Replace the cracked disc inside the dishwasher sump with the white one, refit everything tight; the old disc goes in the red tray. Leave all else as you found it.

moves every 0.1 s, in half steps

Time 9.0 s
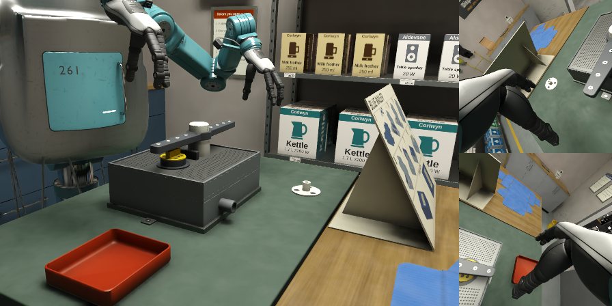C515 R464515433500600500566500425096t515488623i521606624m504606625e389477408 L524534527500600500434500575096t515512623i521394624m504394625e490525603

hold
B499499505
B498498518
B495495535
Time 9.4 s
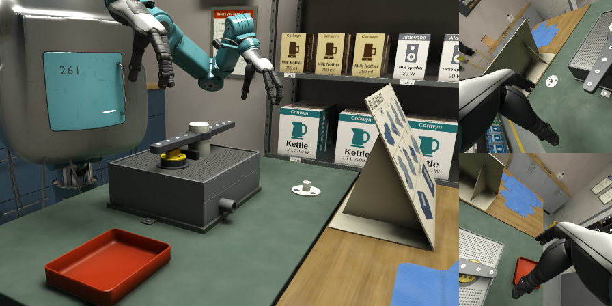C515 R466515434500600500568500426096t515488623i521606624m504606625e391477407 L524535529500600500432500574096t515512623i521394624m504394625e487525605

B493493550
B492492560
B491491565
B491491565
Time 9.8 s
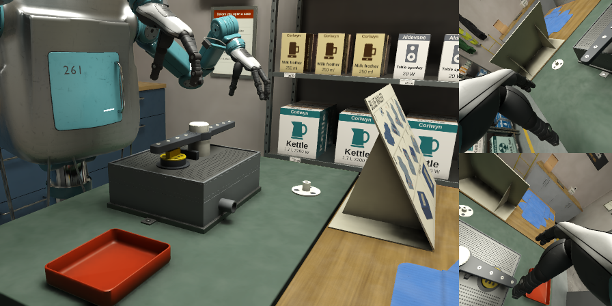C515 R477515451500600500581500441096t515488623i521606624m504606625e407477409 L515535555500600500419500559096t515512623i521394624m504394625e468525621

B492491560
B494493550
B495495536
B497498519
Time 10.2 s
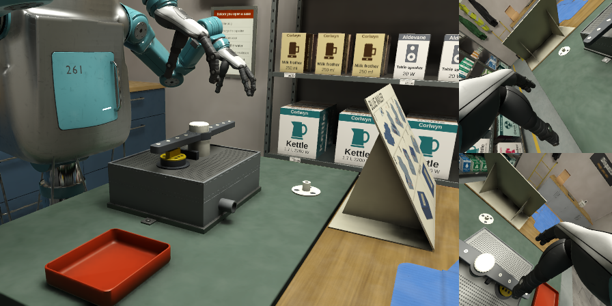C515 R482515463500600500588500452096t515488623i521606624m504606625e420477413 L506535572500600500412500548096t515512623i521394624m504394625e448525631

hold
hold
hold
hold
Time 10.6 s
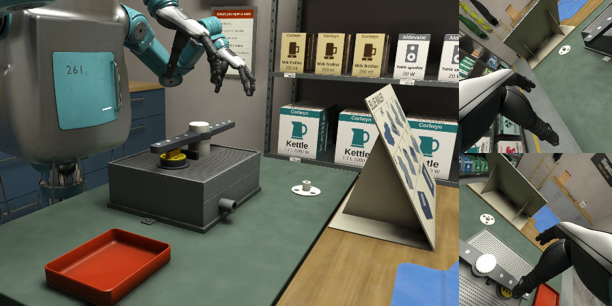C515 R483515463500600500588500452096t515488623i521606624m504606625e421477413 L506535572500600500412500547096t515512623i521394624m504394625e447525632

hold
hold
hold
Li501500500m501500500
Li502500500m502500500
Li502500500
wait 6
Ri501500500m501500500
Ri502500500m502500500
Ri502500500
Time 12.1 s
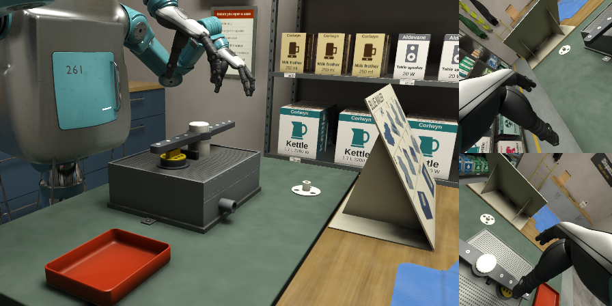C515 R482515463500600500588500453096t515488623i523605624m505606625e421477413 L506535572500600500412500547096t515512623i523394624m506394625e447525632

hold
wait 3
R492502489t500503501i500494501m500497500 L500500497500508500500t500497501i500506501m500503500
R483504474t500508501i500488501m500491500 L499500493500518500500t500492501i500512501m500509500
R468508450t500511501i501486501m500488500 L494498480500528500500t500489501i501514501m500512500
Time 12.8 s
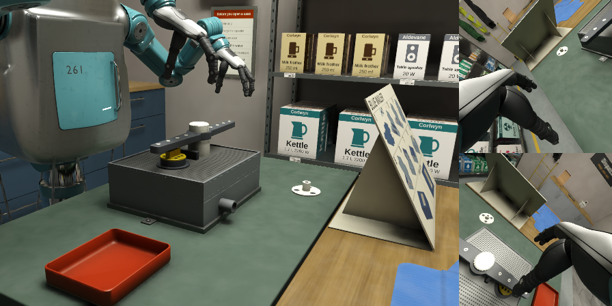C515 R481515461500600500588500453094t515492624i523598626m506602625e419477411 L506535572500600500415500553094t515508624i523402626m506398625e447525632

R455510429t500512500i501496500m500488500 L492496466500534500500t500488500i501512500m500512500
R444514415t500504500i500496500m500495500 L489496452500538500500t500489500i500510500m500512500
R442518411t500504500m500496500 L488496439500538500500t500490500i500504500m500510500
R441524409t500512501i499494500m500495500 L485496428500536500500t500494500i500503500m500505500
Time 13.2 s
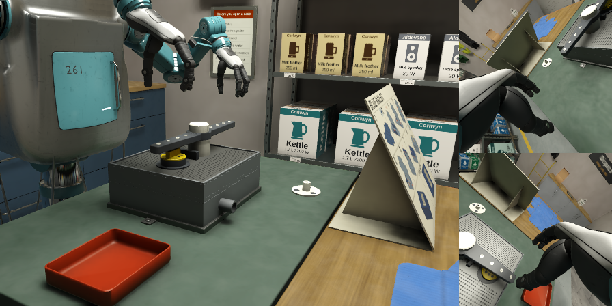C515 R470518445500600500588500453075t515501624i524590626m506592625e403481399 L504534562500600500431500573065t515494624i524415626m506413625e452520632

R444526412t500502500i500499500m501498500 L483494421500536500500t500494500i500503500
R452528429t500509500i500496500m500495500 L483494424500532500500t501481498i499511499m500508498
R463528446t500496499i500502500m500501500 L485496428499526501500t500495500i500502500m500503500
R471528456 L486498435497524500500t500505500i500497500m500499500e551472475
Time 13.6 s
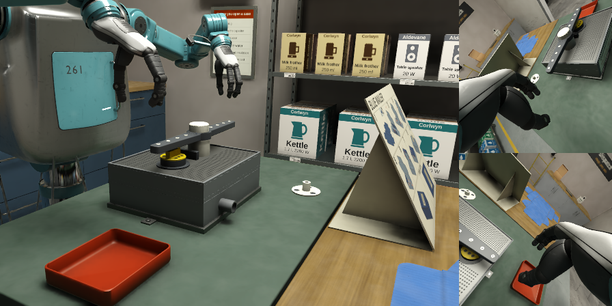C515 R460524429500600500588500453063t515509625i523587626m506587625e384485392 L500533547500600501449499586045t516480624i523422625m506420624e464506632

R480528466 L486498429497524500500e554536444
R487526479500498500500 L482498414497528500500e563568415
R496520490 L481496404499532501500e567564397
L478496398500534500500
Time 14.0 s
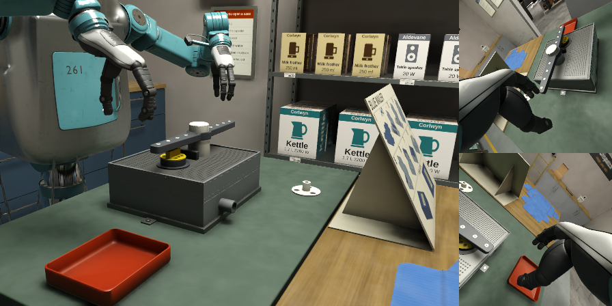C515 R457529425500600500588500453070t515504624i523590626m506590625e377487390 L497533533500600500465500593058t515490624i524417625m506416625e477516616

L476496394500534500500
L476498391500536500500
L478500392499536499500
R499500499 L478502395499536499500
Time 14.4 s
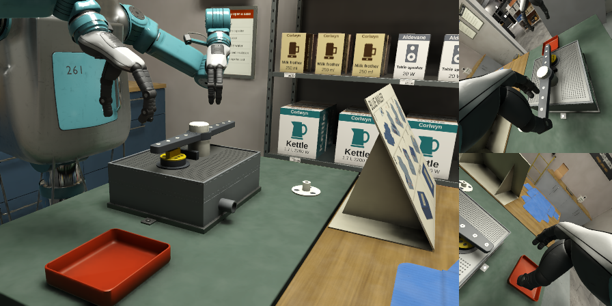C515 R457529424500600500588500453070t515504624i523590626m506590625e377487390 L492532508500600501492499600059t515490624i524417625m506416625e487522592

L478502404497536500500
L479504411499536501500
L482508419500536500500
L485510428499536499500
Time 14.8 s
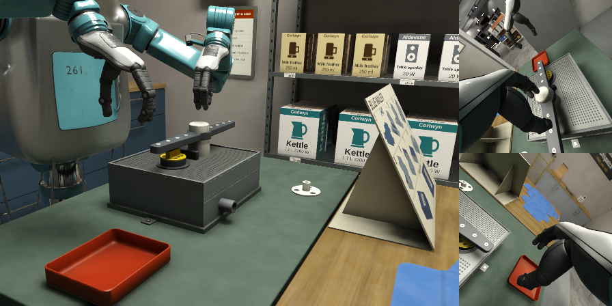C515 R457529424500600500588500453070t515504624i523590626m506590625e377487390 L488533489500600501519499598059t515490624i524417625m506416625e490522572

L488512439497536500500
L489514452499536501500
L492516466500534500500
L496514482499528499500
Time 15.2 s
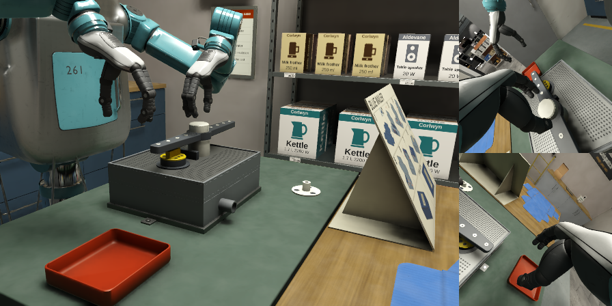C515 R457529424500600500588500453070t515504624i523590626m506590625e377487390 L485536478500600500543500590059t515490624i524417625m506416625e490521561

L499510493499518499500
L501504499500508500500
hold
R500500500 L500500500
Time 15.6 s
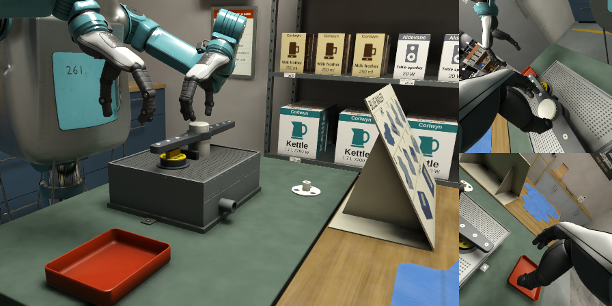C515 R457529424500600500588500453070t515504624i523590626m506590625e377487390 L485537477500600500551500586059t515490624i524417625m506416625e490521559

hold
hold
R500498500 L500498500
Re504506499 Le504510496
R500498500e506512497 Le509516492
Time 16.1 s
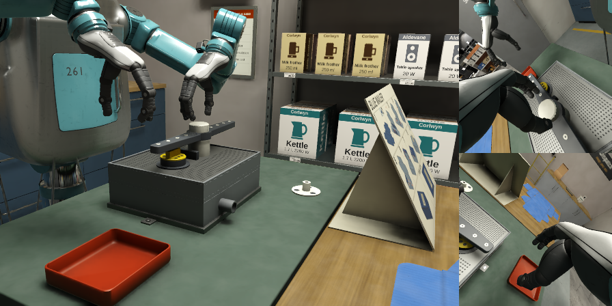C515 R457529424500600500588500453071t515504624i523590626m506590625e377488390 L485537477500600500551500586059t515490624i524417625m506416625e490521559

Re507520496 Le513522490
Re510520496 Le516520490
Re510522496 Le517522489
Re510522496 Le517522489
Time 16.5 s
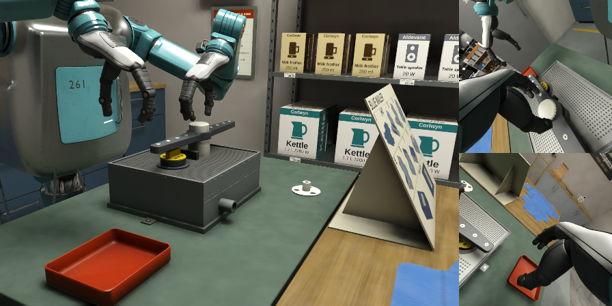C515 R457529424500600500588500453071t515504624i523590626m506590625e379492389 L485537477500600500551500586059t515490624i524417625m506416625e493526556

R500500500e510522496 L500500500e514520489
Re510518496 Le511516492
R500502500 L500500500
Re504506499 Le503506497
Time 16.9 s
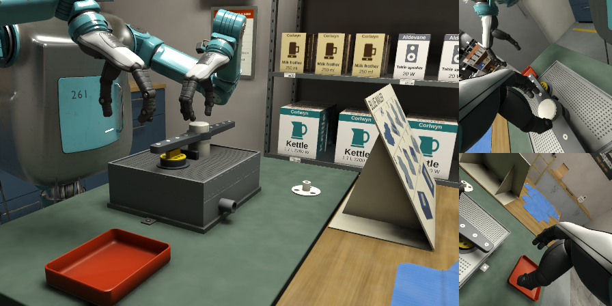C515 R457529424500600500588500453071t515504624i523590626m506590625e380496388 L485537477500600500551500586059t515490624i524417625m506416625e495529555

R500500500
hold
hold
hold
L500504503
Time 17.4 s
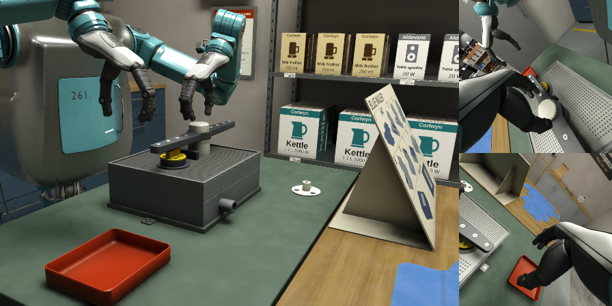C515 R457529424500600500588500453071t515504624i523590626m506590625e381496388 L485537477500600500551500586059t515490624i524417625m506416625e496529554

L500508503
L500520503
L499530501
L500528500
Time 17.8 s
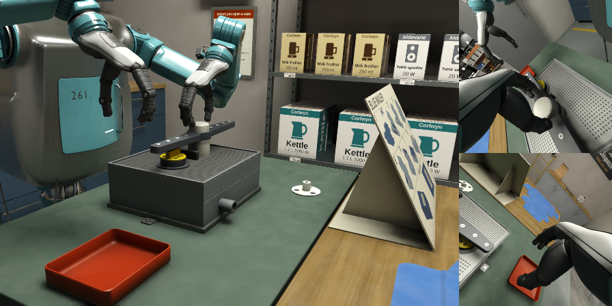C515 R457529424500600500588500453071t515504624i523590626m506590625e381496388 L485542478500600500551500586059t515490624i524417625m506416625e495532556

L500520500
hold
L500504500
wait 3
L500502500t500494500i500505500m500505500
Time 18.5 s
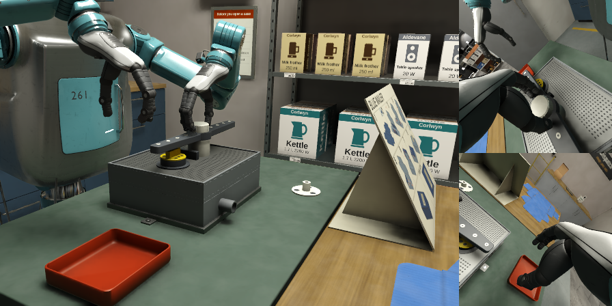C515 R457529424500600500588500453071t515504624i523590626m506590625e381496388 L485544478500600500551500586059t515490624i524417625m506416625e494533556

hold
L500502503i500505500m500505500
Lt500496500i500505500m500504500
Lt500496500i500505500m500504500
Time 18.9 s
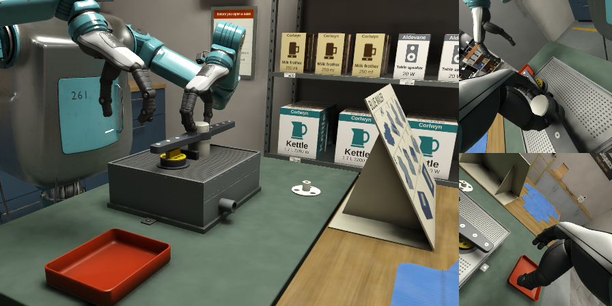C515 R457529424500600500588500453071t515504624i523590626m506590625e381496388 L485544478500600500551500586047t515484624i524423625m506422625e494533557

Lt500496500i500505500m501504500
Lt500501500i500505500m501504500
Li500501500m500504500
Lt500496500i500502500m500501500
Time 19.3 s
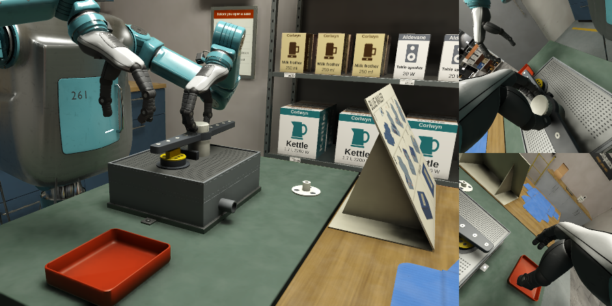C515 R457529424500600500588500453071t515504624i523590626m506590625e381496388 L485544478500600500551500586042t515484624i524426626m506426625e494533557

L500500500500492500500t501485498i499507499m500505499
L500502500500454500500t501476495i499512497m500509497
L500502500500414500500t502474493i499513496m499512496
L500500500500390500500t503473493i498514497m499514496
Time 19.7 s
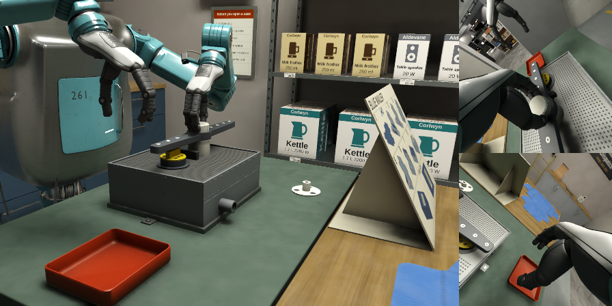C515 R457529424500600500588500453071t515504624i523590626m506590625e381496388 L485544478500600501513499599037t510480624i525430625m507426625e494535560

L504498499499384499500t507474494e493514493
L506498500499382499500t510474494
L503498500500382500500t510474493e507472459
L500498500500388500500e521434453
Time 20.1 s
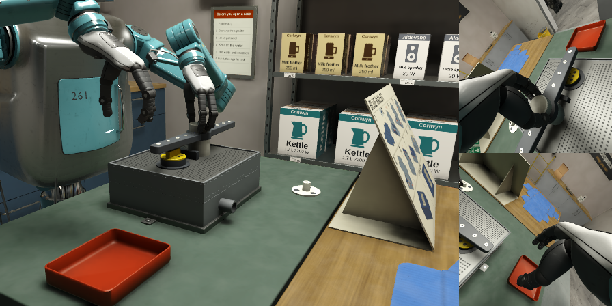C515 R457529424500600500588500453071t515504624i523590626m506590625e381496388 L485544478500600500436500577037t516480624i524429626m506427625e493535556

L500498500500394500500t503474493e526406446
L499498499500400500500e526370444
L499498499500404500500e519342445
L500498503500418500500t502484497i499509498m500508498e502360448
